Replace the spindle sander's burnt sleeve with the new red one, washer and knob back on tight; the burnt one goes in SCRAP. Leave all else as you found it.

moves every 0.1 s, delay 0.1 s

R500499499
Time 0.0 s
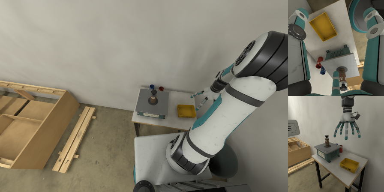C555 R612677352500600500400500491158t500410647i585472647m553573647r447573647l415472647e569543294

B502505500
B507515500
B513525500
R495499501 B513526500
B508517500
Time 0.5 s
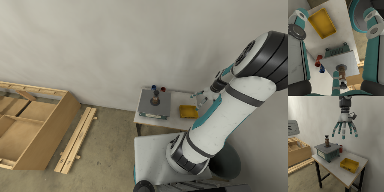C555 R612676352500600500400500491158t500410647i585472647m553573647r447573647l415472647e569543294

hold
hold
hold
hold
hold
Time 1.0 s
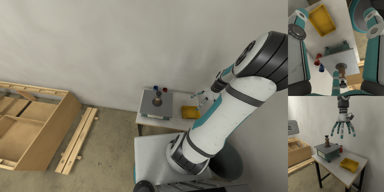C555 R612677352500600500400500492158t500410647i585472647m553573647r447573647l415472647e568543294

hold
hold
hold
R499499500500501500500
R489499503500508500500t500504500i496501500m498497500r502497500l504501500
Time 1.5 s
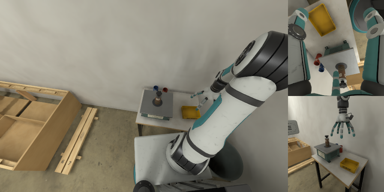C555 R612677352500600500400500492158t500410647i585472647m553573647r447573647l415472647e568543294

R479499507500514500500t500507500i493502500m496494500r504494500l507502500
R475499509500517500500t500510500i491503500m494492500r506492500l509503500
R475499509500518500500t500510500i490503500m494492500r506492500l510503500
R475500509500518500500t500509500i490503500m494492500r506492500l510503500
R475500509500518500500t500506500i490504500m494491500r506491500l510504500
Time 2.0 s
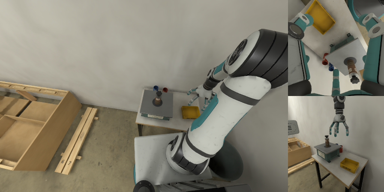C555 R600677358500600500403501524137t500424647i572476647m545562647r455562647l428476647e564542295

R475499509501518500500t500505500i490504500m494491500r506491500l510504500
R475499508501517500500t500505500i490504500m494491500r506491500l510504500
R476499508500517501500t500507500i490503500m493491500r507491500l510503500
R476499509500518501500t500507500i489503500m493491500r507491500l511503500
R476499509500518500500t500508500i489503500m493491500r507491500l511503500
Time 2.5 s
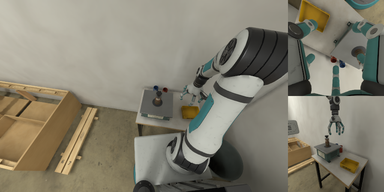C555 R586676363500600500417500555109t500433647i558481647m535549647r465549647l442481647e559542297

R475499509500518500500t500508500i489503500m493491500r507491500l511503500
R475499509500517501500t500509500i489504500m493491500r507491500l511504500
R476499509501517501500t500509500i490503500m494491500r506491500l510503500
R476499509501518500500t500509500i495502500m497496500r503496500l505502500
R476500508500518500500t500510500i496501500m498496500r502497500l504501500
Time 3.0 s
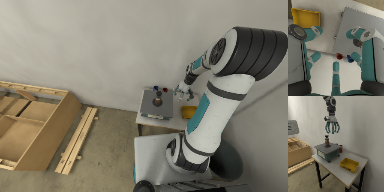C555 R572676369501600500440500580080t500446647i543486647m527537647r473537647l457486647e554542299

R477500508500516500500t500510500
R478500508500515501500t500506500
R478500508500515501500t500502499i498501499m498498499r502498499l502501499
R479500508501515500500t500502500i499500500m499500500r501499500l501500500
R480501507501513500500t500502500
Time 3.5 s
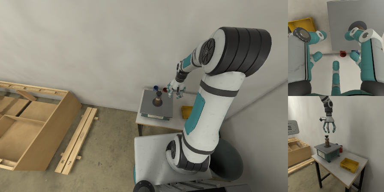C555 R559677374501600500467500594070t500455647i540487647m525534647r475535647l460487647e550543302

R481502506500512501500
R481502507500511501500
R482502507500511500500
R482502506500510500500
R483502506500510500500
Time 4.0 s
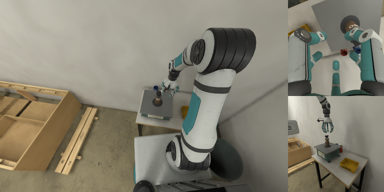C555 R548678378500600500488500599070t500457647i541486647m525535647r475535647l459486647e546545305

R483502506501510500500
R483502506501510501500
R483502506500510501500
R484502506500509500500
R490501504500506500500
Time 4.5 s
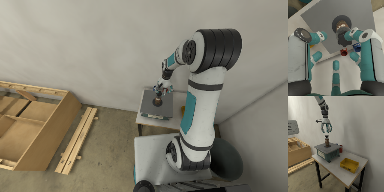C555 R539680382500600500507500600070t500457647i541486647m525535647r475535647l459486647e543547309

hold
hold
R502499498
hold
hold
R502499499
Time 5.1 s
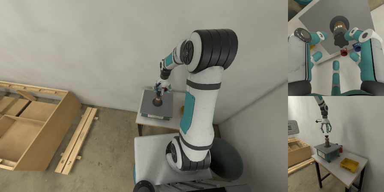C555 R538680383500600500509500600070t500457647i541486647m525535647r475535647l459486647e542547309

R502499498
hold
hold
hold
R497506504t500504500i496502500m498496500r502496500l504502500
R493513508t500504499i494502498m496495498r504495498l506502498
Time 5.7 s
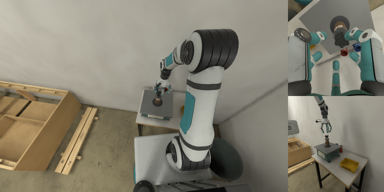C555 R538680383500600500509500600069t500457647i540486647m525535647r475535647l460486647e542548310

R493518507t500514495i481507493m488484493r512484493l519507493
R496519503t500502500i498501500m499499500r501499500l502501500
R499518500t500507499i492503498m495493498r505493498l508503498
R501516499t500495502i508497503m505506503r495506503l492497503
R501513499
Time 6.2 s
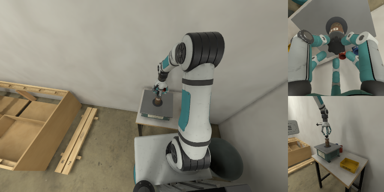C556 R535691385500600500509500600048t500467645i530491644m518526644r482525645l470491644e541553318

R501509499
R501505499t500498501i503499501r498503501l497499501
hold
hold
hold
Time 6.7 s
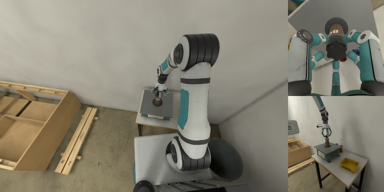C555 R535694385500600500509500600060t500462647i536488647m522530646r478531647l464488647e541554319

R501499499500499500500t500504500i497501500m498498500r502497500l503501500
R501499499500498500500t500507500i494502500m496495500r504495500l506502500
R501499499500496500500t500510500i491503500m494492500r506492500l509503500
R501499499500493500500t500505500i490503500m494492500r506492500l510503500
R501498499500490500500t500506500i495502500m501500500r500500499l505502500
R500498498500488500500t500501499i499500499m499498499r502498498l501501499
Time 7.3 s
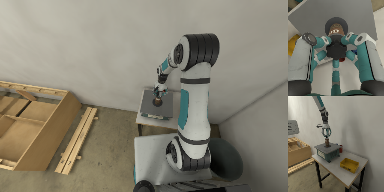C556 R535694385500600500500500600046t500471647i527491647m518525647r480525648l472490647e541554319

R500498498500485500500t500507497i492503496m493491495r508491495l509504495
R501496499501480501500t500512494i484505492m488484492r514482491l518507491
R501496500500467501500t500515493i480507489m486481489r518478487l523509488
R500496499500454500500i481506490
R500496499500449500500m485485490
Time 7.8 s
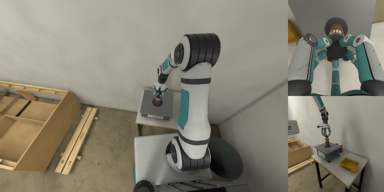C556 R535694385500600500455500589041t500474646i524492645m518521646r480525647l473490646e541554318

R500496499500448500500m485486490r516480488
R500496499500447500500m485487490
R500496499500447500500l522510488
R500496498500448500500
R499496498500448501500
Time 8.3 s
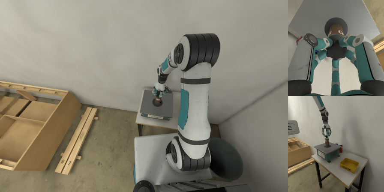C556 R535694385500600500401500511041t500474646i524491645m517521646r480525647l473490646e541554318

R499497498500447501500
R499497498500447500500i483508490m484488490r517479487l522511488
R499497497500448500500
R499497497500448500500
R500497497500447500500r516480488
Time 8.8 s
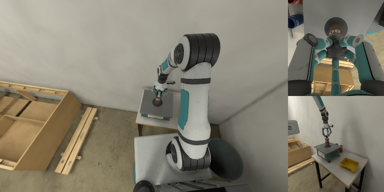C556 R535694385500600500437500422040t500474646i524491645m517521645r480525647l473490646e541554318

R500497497499451500500i483508491m483489491
R500497496499470500500
R500497496500489500500
hold
hold
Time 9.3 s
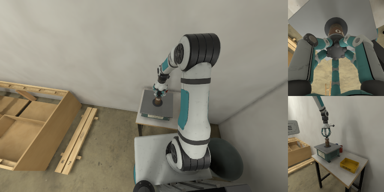C556 R535694385500600501491501400041t500474646i524492645m517521646r480525647l473490646e541554318

R500497496499502500500t500510495i488505493m487491493r513484491l517509491
R500497496499503500500t500503499i496502498m495497498r504494498l506503498
R500498496500503500500t500499500i501500500m500501500r499500500l499500500
R500498497500503500500m500501500r499501500
R501499497499504500500m500502500
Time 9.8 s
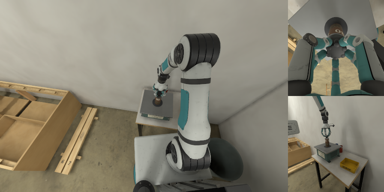C556 R535694385500600501488501401044t500472646i525490646m519521646r479525647l471488647e541554318

R501501498499506500500t500500499i500501500r499501500l500500499
R500502499500511500500t500498500i502500500m501503500r498502500l498500500
R500501499500518500500t500492500i508499500m503507500r497505500l494499500
R501500499500532500500t500492500i511498500m503509500r498505500l493499500
R501500499500545500500t500494500i511499500m502508500r500503500l495500500
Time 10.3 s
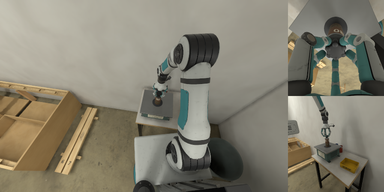C556 R535694386500600500465500406053t500467646i530489646m521526646r477529647l467488647e541554319

R501499499500550500500i505499501m501503501
R501499499500550500500i501500501l500501500
R501499499501550500500
R501499499501551500500
R501499499500551500500i499500500
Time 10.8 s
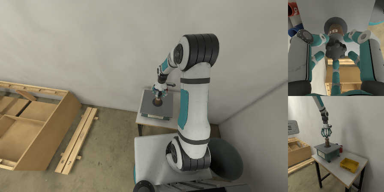C556 R535694386500600500403500474060t500463646i537488647m523531647r477531647l464488647e541554319

R501499499500550500500
R501499499500550500500
R501499499500551500500
R501499499500551500500
R501499499500550500500
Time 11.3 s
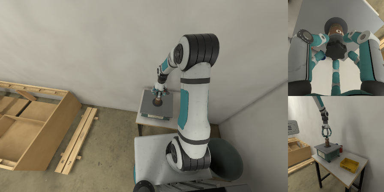C555 R535694386500600500425500566060t500463646i536488647m522531647r477531647l464488647e541554319

R501499499500550500500
R501499499501551500500
R501499499501551500500
R501499499500550500500
R501499499500550500500
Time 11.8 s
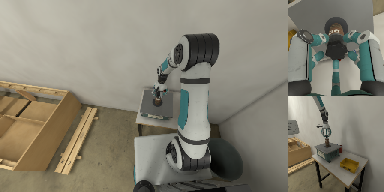C555 R535694386500600500511500599060t500463646i536488647m522531647r477531647l464488647e541554319

R501499499500551500500
R501499499500551500500
R501499499501550500500
R501499499501550500500
R501499499500551500500
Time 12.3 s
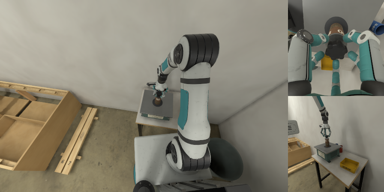C556 R535694386500600500588500547060t500463646i536488647m522531647r477531647l464489647e541554319

R501499499500551500500
R501499499500550500500
R501499499501550500500
R501499499501551500500
R501499499500551500500
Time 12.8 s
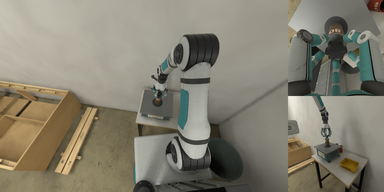C556 R535694386500600500589500453060t500463646i536488647m522531647r477531647l464489647e541554319

R501499499500550500500
R501499499500550500500
R501499499500537500500
R501499499500516500500
hold
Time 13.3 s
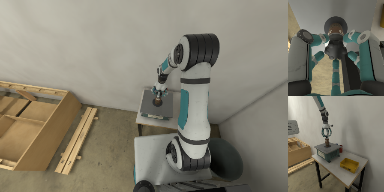C556 R535694386500600500527500404060t500463646i536488647m522531647r477531647l464489647e541554319

hold
Rt500501501i498501500m498498500r502498500l502501500
R501499499500498500500t500505501i494502500m496495500r504495500l506502500
R501499499500495500500t500508500i491503500m494492500r506492500l509503500
R501499499501493500500t500506500i493502500m497495500r504495500l505501500
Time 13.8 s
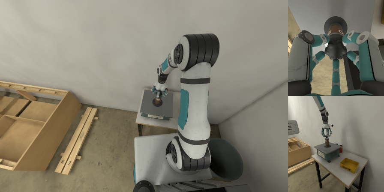C556 R535694386500600500530500404050t500467647i531490647m519527647r481527647l469490647e541554319

R501499499501491500500t500501500i495502500m496495500r504495500l505502500
R501498498500488500500t500504498i495501498m497496498r503496498l504501498
R500497499500484500500t500510495i487503494m493489494r507490494l513504494
R500496499500480500500t500517493i478505489m489483490r511484490l519506490
R500496499500468500500t500518492i476506487m488481488r512483489l520506489
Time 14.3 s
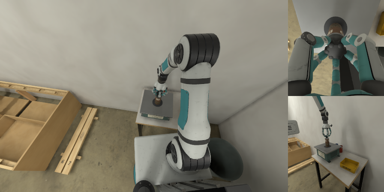C556 R535694385501600500554500416041t500469646i529492647m516523646r485521645l474492646e541554319

R500496499500455501500m488482489r512484490l519505490
R500495499500449501500i476505488l519505491
R500495499500447500500m489482489
R500496499500447500500i476504488m489481489l518504491
R500496499500448500500
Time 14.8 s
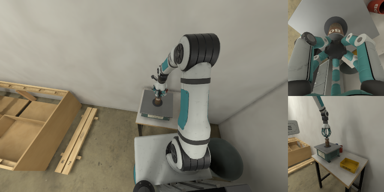C556 R535694385500600500600500494040t500470646i529492646m515523646r485521645l475493645e541554318

R500496498500448500500
R500496498500448500500
R500496498500448500500
R501496498499448500500
R501496498499448500500i475503488m490480489r511485491
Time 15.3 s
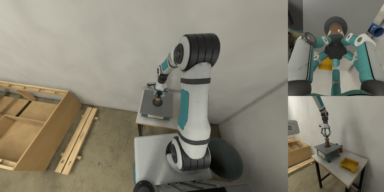C556 R535694385500600500559500581040t500470646i529492646m516523646r485521645l475493645e541554318

R501496498500447501500
R501496498500447501500
R501496498500448500500m490480489l519503491
R501496498500448500500
R501496498500448500500
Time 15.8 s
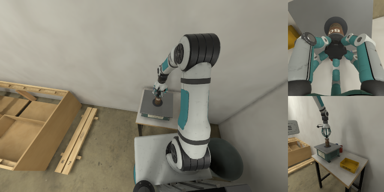C556 R535694385500600500464500593040t500469646i529492647m516523646r485521645l474493646e541554318

R501496498500448500500
R501496498500448500500
R502496498500448500500
R502496498500448500500i475503487m491480489r511486491l519502491
R502496498500448500500
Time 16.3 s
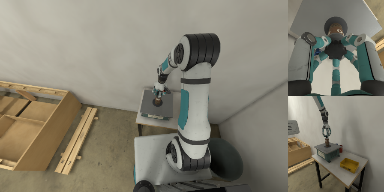C556 R535694385500600500402500520040t500469646i529492646m516523646r485521645l474493646e541554318

R502496499500448500500
R502496499500448500500
R502496499500447500500
R502497499500447500500i474503487r511487492
R501497499500448500500
